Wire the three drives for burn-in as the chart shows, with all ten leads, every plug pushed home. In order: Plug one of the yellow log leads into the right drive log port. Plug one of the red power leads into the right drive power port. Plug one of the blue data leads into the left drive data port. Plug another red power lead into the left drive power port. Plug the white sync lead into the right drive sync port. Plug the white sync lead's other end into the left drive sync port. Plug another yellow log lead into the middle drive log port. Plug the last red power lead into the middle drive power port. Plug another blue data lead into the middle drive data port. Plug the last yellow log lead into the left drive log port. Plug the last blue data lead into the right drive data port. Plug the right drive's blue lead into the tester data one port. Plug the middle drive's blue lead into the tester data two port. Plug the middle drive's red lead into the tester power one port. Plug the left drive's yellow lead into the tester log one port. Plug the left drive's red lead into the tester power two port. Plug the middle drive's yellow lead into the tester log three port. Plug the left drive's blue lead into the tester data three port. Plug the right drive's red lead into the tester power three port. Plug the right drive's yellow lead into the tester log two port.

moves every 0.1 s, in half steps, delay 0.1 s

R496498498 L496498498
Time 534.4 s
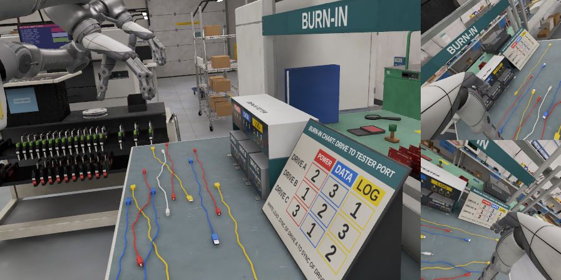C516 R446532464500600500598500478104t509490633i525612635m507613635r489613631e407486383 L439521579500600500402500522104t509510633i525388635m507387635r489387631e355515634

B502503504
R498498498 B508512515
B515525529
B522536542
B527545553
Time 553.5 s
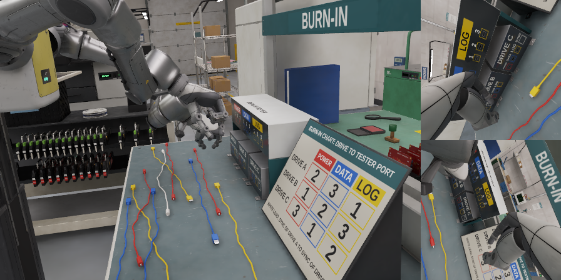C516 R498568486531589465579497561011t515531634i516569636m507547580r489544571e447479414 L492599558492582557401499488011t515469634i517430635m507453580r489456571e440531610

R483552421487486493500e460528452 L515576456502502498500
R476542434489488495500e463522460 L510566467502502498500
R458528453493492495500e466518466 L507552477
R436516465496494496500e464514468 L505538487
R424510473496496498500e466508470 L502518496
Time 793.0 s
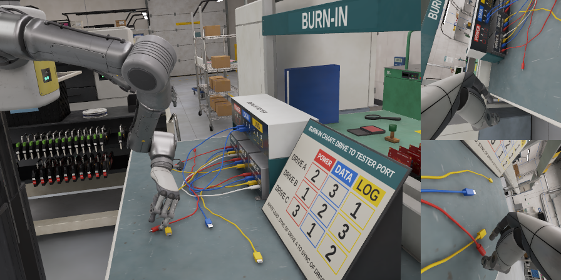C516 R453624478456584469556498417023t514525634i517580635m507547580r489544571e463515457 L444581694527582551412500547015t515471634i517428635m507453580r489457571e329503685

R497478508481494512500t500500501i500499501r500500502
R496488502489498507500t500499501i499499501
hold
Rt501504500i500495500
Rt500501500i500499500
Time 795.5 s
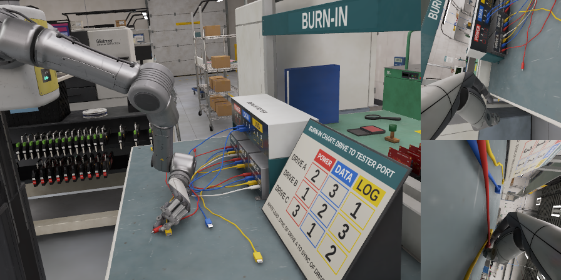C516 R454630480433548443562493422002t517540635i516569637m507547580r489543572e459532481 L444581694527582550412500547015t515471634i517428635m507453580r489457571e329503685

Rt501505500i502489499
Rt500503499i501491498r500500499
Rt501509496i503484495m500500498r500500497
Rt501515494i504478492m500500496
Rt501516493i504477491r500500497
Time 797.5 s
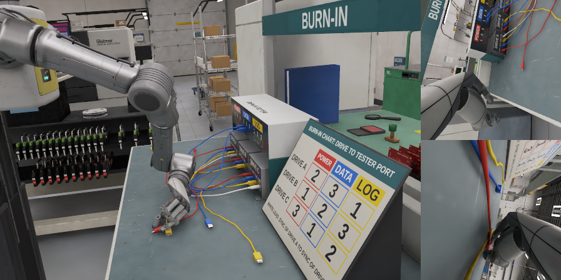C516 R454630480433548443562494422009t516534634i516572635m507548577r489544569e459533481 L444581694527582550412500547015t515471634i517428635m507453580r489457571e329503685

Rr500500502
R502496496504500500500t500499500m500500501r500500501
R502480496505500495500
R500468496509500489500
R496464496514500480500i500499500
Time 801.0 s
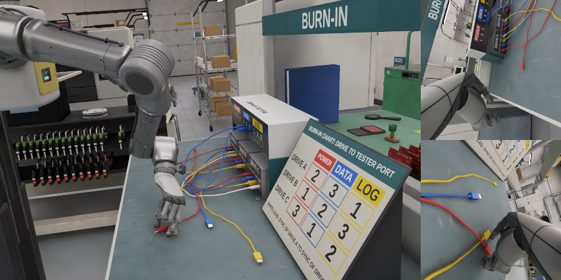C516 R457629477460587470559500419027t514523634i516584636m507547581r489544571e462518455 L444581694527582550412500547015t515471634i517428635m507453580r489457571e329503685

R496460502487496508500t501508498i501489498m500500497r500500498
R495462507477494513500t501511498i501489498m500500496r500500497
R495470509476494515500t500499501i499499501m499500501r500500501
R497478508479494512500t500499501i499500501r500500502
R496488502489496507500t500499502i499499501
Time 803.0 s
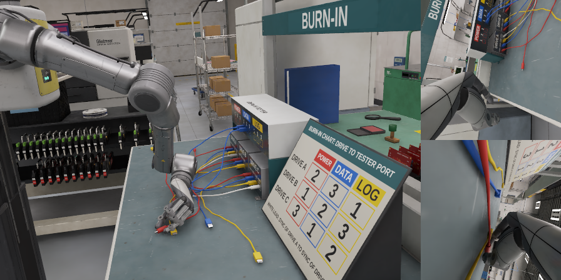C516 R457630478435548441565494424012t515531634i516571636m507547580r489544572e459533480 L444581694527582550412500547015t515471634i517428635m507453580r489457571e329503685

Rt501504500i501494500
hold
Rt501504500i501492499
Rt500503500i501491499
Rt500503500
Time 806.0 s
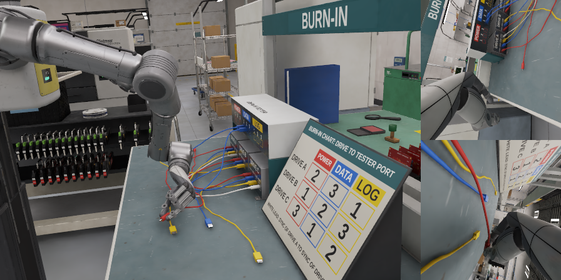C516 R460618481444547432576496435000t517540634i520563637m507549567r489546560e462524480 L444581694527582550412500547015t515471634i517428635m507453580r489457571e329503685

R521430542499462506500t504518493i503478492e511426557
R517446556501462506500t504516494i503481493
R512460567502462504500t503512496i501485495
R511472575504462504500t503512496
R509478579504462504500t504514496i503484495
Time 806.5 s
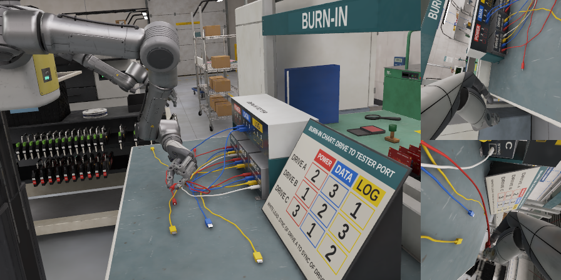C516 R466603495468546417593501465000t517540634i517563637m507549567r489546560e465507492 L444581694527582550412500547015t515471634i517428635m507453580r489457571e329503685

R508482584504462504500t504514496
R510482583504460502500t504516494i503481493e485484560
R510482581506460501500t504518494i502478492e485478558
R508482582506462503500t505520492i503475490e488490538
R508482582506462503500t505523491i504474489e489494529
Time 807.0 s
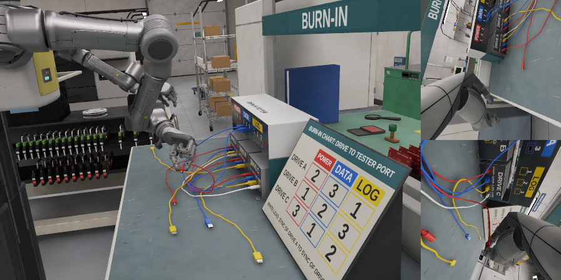C516 R470599517497549413600504500000t517540634i517563637m507549567r489546560e462502507 L444581694527582550412500547015t515471634i517428635m507453580r489457571e329503685

R509482579506462503500t505525489i505472488e488486534
R509484577506460503500e485478542
R509482577506460501500t505524490
R509482579506460501500
R509480579506460503500
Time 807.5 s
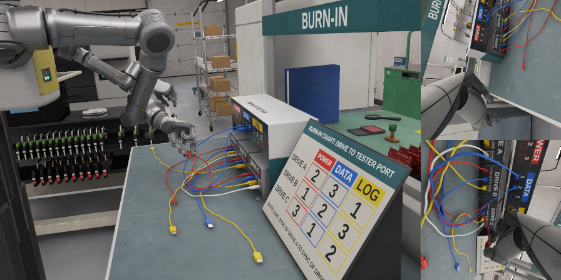C516 R475594542529553420592506538000t517541634i518563637m507549567r489546560e458497518 L444581694527582550412500547015t515471634i517428635m507453580r489457571e329503685

R509480577506462503500
R511482577506462503500e500500500
R511482577506460503500e508518483
R513482575506460503500t506524490i504472488e513528470
R515482575506460503500t507524490e511526473
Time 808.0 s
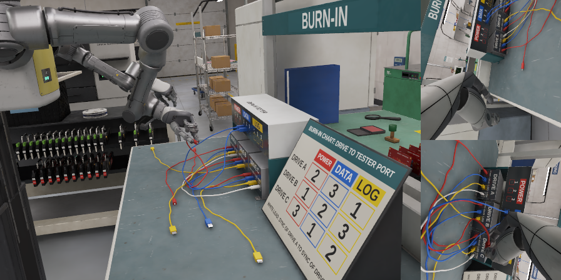C516 R478590562550557435576507565000t517541634i518563637m507549567r489546560e458496519 L444581694527582550412500547015t515471634i517428635m507453580r489457571e329503685

R513482575506460501500t506524490e506516485
R513480575508460501500t506524490e502494498
R513480575508460503500t506524490e500488504
R515480575506460503500t506524490e505502489
R515482575506460503500t506524490e506514485
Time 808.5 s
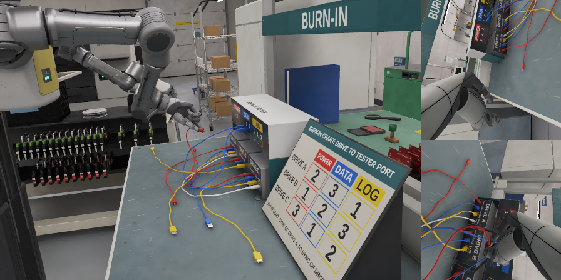C516 R482586584568561459548505588000t517541634i517563637m507549567r489546560e459497516 L444581694527582550412500547015t515471634i517428635m507453580r489457571e329503685

R521484572508460503500t506524490e503504494
R522488570508460501500t506524490
R524494566508460499500t506524490
R530502563508460499500t506524490
R535508558508460497500t506524490
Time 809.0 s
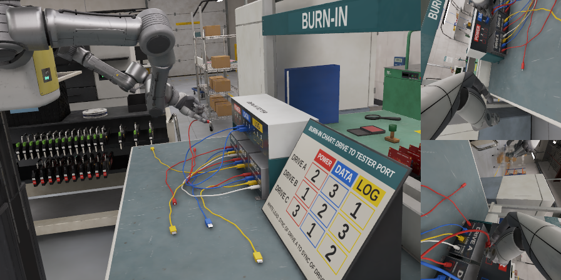C516 R488583605577562488515501599000t517541634i517563637m507549567r489546560e459498515 L444581694527582550412500547015t515471634i517428635m507453580r489457571e329503685

R541514554509460495500t506524490
R542518549509462495500t507524490
R545518543509464493500t507524490e493572489
R548514531509474487500t507524490e487574493
R550510518506484483500t507524490
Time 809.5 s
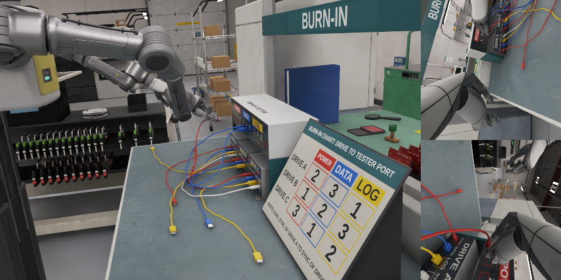C516 R500587621581556519481495598000t517541634i517563637m507549567r489546560e458513513 L444581694527582550412500547015t515471634i517428635m507453580r489457571e329503685

R543506509504492485500t507524490
R532504500505498487500t507524490
R517500494t507524490
R505498495502500498500t506521492i504476491
Rt506514495i503483494
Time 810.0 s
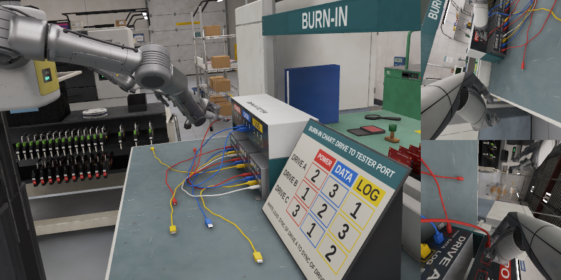C516 R508588623585548523477495597000t517541634i518563637m507549567r489546560e455521512 L444581694527582550412500547015t515471634i517428635m507453580r489457571e329503685

Rt506512496i501485495
Rt506512496i497483494
Rt506512496i501484494
R496494496t506512496i502485495
Rt506512496
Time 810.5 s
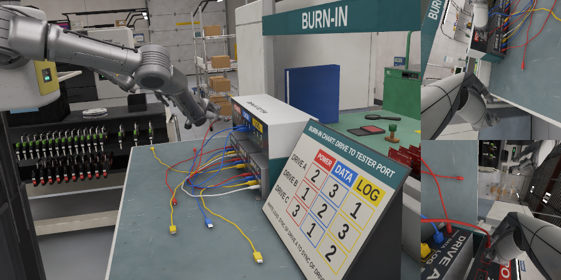C516 R508588623585548523477495597000t517540634i517563637m507549567r489546560e455522512 L444581694527582550412500547015t515471634i517428635m507453580r489457571e329503685

Rt506513496
R498496496t506513496
Rt506513496
Rt506513496
R500498498t506514496i502484495
R506498497t506514496
R508498497500498500500t506514496
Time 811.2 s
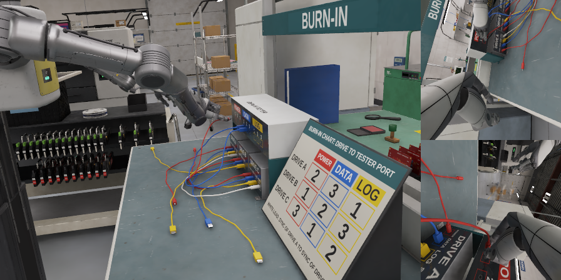C516 R508588623585548523477495597000t517540634i517563637m507549567r489546560e456521512 L444581694527582550412500547015t515471634i517428635m507453580r489457571e329503685

R508498499t506513496
R508498499t506513496
R506498497t506513495
R504496498t506514495
R506496497t506513496
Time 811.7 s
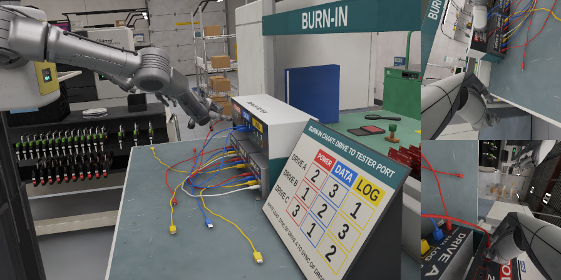C516 R511588623584548523476495597000t517540634i517563637m507549567r489546560e455523512 L444581694527582550412500547015t515471634i517428635m507453580r489457571e329503685

R506496499t506513496
R504498500t506513496
R502496498t506514496
R500496496t506514496
Rt506514496
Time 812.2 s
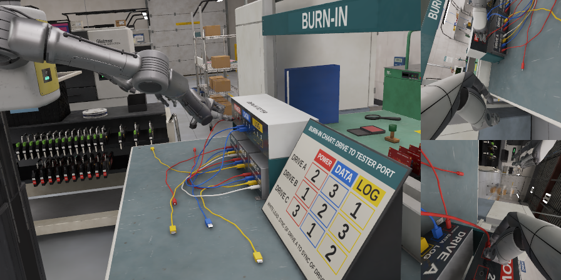C516 R512588624584548524476495597000t517540634i517563637m507549567r489546560e454525513 L444581694527582550412500547015t515471634i517428635m507453580r489457571e329503685

Rt506515495i503482494
Rt507518494i504479493
R502496498t507526489i505471488m500500501
R504496498t508533484i507464482
R508496497t509536481i507460478
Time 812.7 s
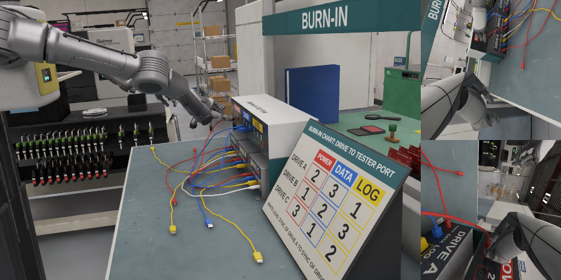C516 R513588624584548524476495597000t517541634i519563637m507549568r489546560e454525513 L444581694527582550412500547015t515471634i517428635m507453580r489457571e329503685

R512496497t509537480i508458477
R514496496t509537480
R518496496
R518496496t508534482m500500499
hold
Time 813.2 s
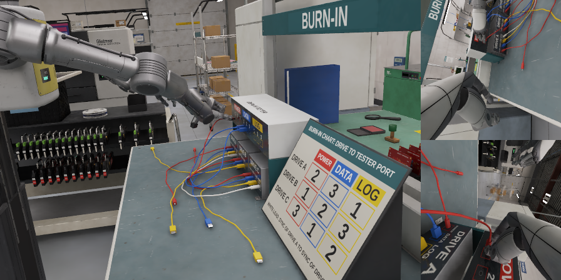C516 R513588624584549524475495597000t518546632i516567638m507549568r489546560e453527513 L444581694527582551412500547015t515471634i517428635m507453580r489457571e329503685

Rt503530484i510453475
Rt503529484
R515496494t503528485
Rt503528485
Rt503528485
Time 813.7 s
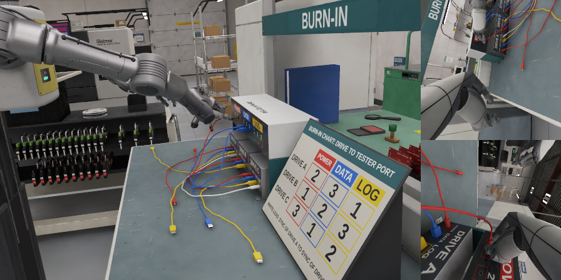C516 R514588624584549524475495597000t519549631i516568638m507549567r489546560e453527513 L444581694527582550412500547015t515471634i517428635m507453580r489457571e330503685

Rt503528485
Rt503527485
R511496495t502526486i510451474
Rt502525487
Rt502524487
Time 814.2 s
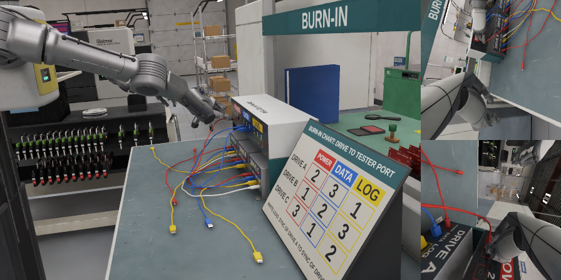C516 R514588624584549524475495597000t519551630i516569638m507549567r489546560e453527513 L444581694527582550412500547015t515471634i517428635m507453580r489457571e330503685

R509496495t502525487
R505496493t502525487
R503496494t502525487
R499496492t502525487
R497498492t501516493i506468488
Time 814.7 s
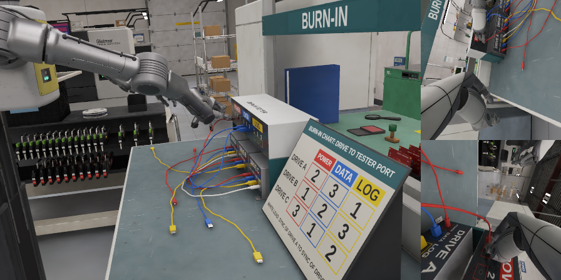C516 R514588624584548524476495597000t519550631i516568638m507549567r489546560e453526513 L444581694527582550412500547015t515471634i517428635m507453580r489457571e330503685

Rt500503499i501495499
R498496496t500500499i500501500
Rt500500499i500502500
Rt500499500
Rt500499500i500500499
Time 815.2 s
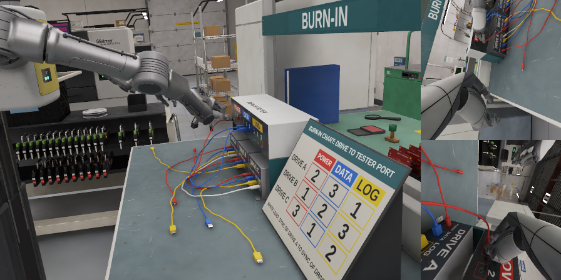C516 R514588623585548523476495597000t519549631i516570638m507549567r489546560e454526513 L444581694527582550412500547015t515471634i517428635m507453580r489457571e329503685

Rt499492502i500501499m500500502r500498504
Rt498487503i500501499m500497505r500499506
Rt498488503i500500499m500497507r500499506
Rt498492502i500499499m500500506r500499506
Rt499496501i500498499m500500504r500499505
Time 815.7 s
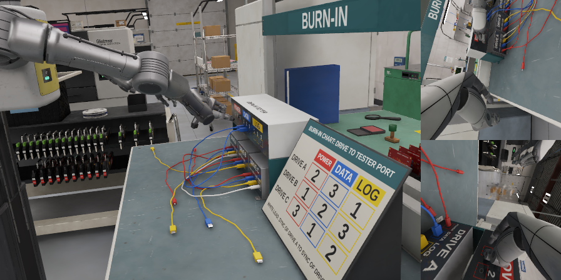C516 R514588623585548524476495597006t516536634i516570636m507546573r489545566e454526513 L444581694527582550412500547015t515471634i517428635m507453580r489457571e329503685

Rr500499504
R492490497m500500502e501492506
R483476496t500499500m500500502e510470501
R471462493m500500502e520448498
R457452491m500500502e524432495
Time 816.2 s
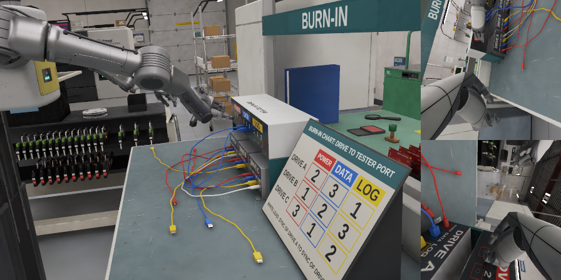C516 R512585623584548524476495597008t516534634i516569636m507547577r489544571e455522512 L444581694527582550412500547015t515471634i517428635m507453580r489457571e329503685

R452448489m500500502e520430496
R454454489m500500502e514444496
R465466492m500501502e506458503
R481484494
hold
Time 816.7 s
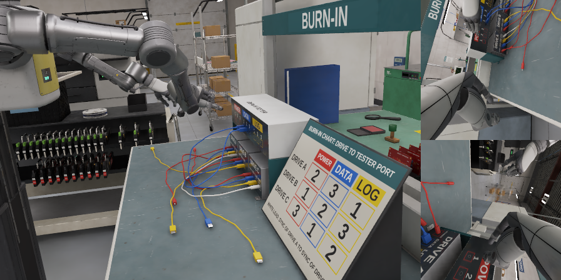C516 R502574622584548524476495597008t516533634i516569636m507547580r489544571e460506510 L444581694527582550412500547015t515471634i517428635m507453580r489457571e329503685

hold
hold
R479496494t500499500
R459496491
R446498488
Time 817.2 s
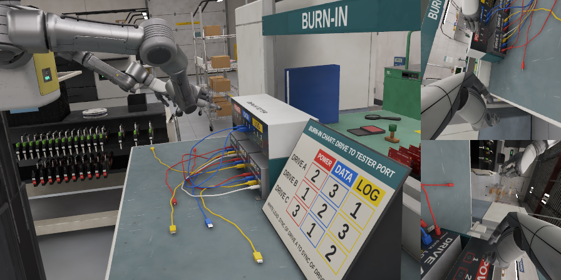C516 R498574621584548524476495597009t516533634i516569636m507547580r489544571e461504510 L444581694527582550412500547015t515471634i517428635m507453580r489457571e329503685

R442498489e499490508
R448498490e497486510
R461498493
R477498495
hold
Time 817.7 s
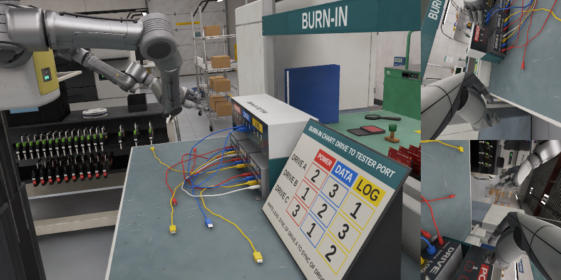C516 R487575619585548524476495597010t516532634i516569636m507547580r489544571e461501510 L444581694527582550412500547015t515471634i517428635m507453580r489457571e329503685

hold
hold
R495498476504504504500t500497500i500503500 Lt501495500i500503500
R490498451509508507500t500496500i500504500 Lt501494500i500504500
R489496423513514511500e519512441 Li500504500
R487496405518518512500e520514427 L499496492t500503500i500498500
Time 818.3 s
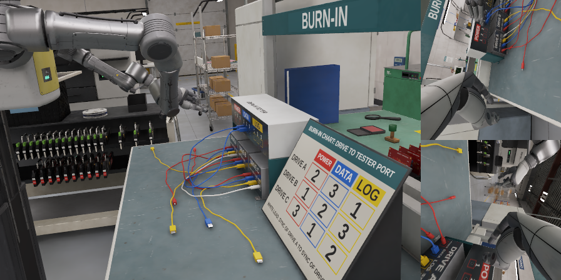C516 R486575615584550523479492597013t515530634i517571636m507547580r489544571e462502506 L444581694527582550412500547010t516468634i517430635m507453580r489457571e329503685

R487498393520522514500e518518415 L505502477500504500500
R487498389518522514500e514520412 L515506460500510500500t500503500i500499500
R487500389514522514500e510516412 L527514438500516500500t500501500i499500500
R489500389510524515500e506510415 L535518421500520500500t500499500
R491502388504524514500e503504419 L542520411500522500500i499501500
